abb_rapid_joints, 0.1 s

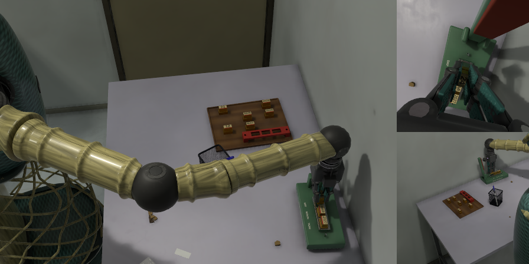R joints 91 51 80 57 -84 -83 -66, 905 -592 96, -1 1 -100, 95 -31 -1, 14. Torso joints 586. Base. Camera 335 -1285 1340, 19 63 -75, 94 -34 -5
MoveAbsJ [91.1,50.8,80.2,56.5,-84.2,-83.1,-66.3], vmax, fine, tool0;
g_MoveTo 14.5;
Set_torso [586.2];
Set_base [0.0,0.0,0.0];

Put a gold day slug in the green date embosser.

MoveAbsJ [90.7,50.5,79.9,56.2,-84.2,-82.3,-66.2], vmax, fine, tool0;
g_MoveTo 0.0;
Set_base [0.1,0.0,0.0];
